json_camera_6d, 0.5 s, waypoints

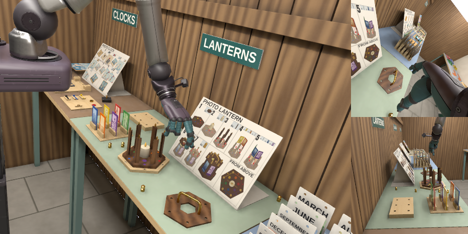R 8 73 969, -12 95 28, 67 29 -69, 96, tips 15 -11 123, 23 105 124, 6 100 126, -10 41 66, -21 39 60. Base. Camera 646, 16 -92 -37
{"arm": {"position": [0.008, 0.073, 0.969], "rotation": [0.735, -0.108, 0.670, 0.668, 0.286, -0.687], "gripper": 0.096, "thumb": [0.015, -0.011, 0.123], "index": [0.023, 0.105, 0.124], "middle": [0.006, 0.100, 0.126], "ring": [-0.010, 0.041, 0.066], "little": [-0.021, 0.039, 0.060]}, "base": [0.000, 0.000, 0.000]}

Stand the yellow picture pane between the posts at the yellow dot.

{"arm": {"position": [-0.010, 0.063, 0.992], "rotation": [0.680, -0.137, 0.721, 0.725, 0.274, -0.632], "gripper": 0.072, "thumb": [0.015, 0.005, 0.124], "index": [0.024, 0.089, 0.125], "middle": [0.007, 0.093, 0.125], "ring": [-0.010, 0.041, 0.066], "little": [-0.021, 0.039, 0.060]}, "base": [0.000, 0.000, 0.000]}
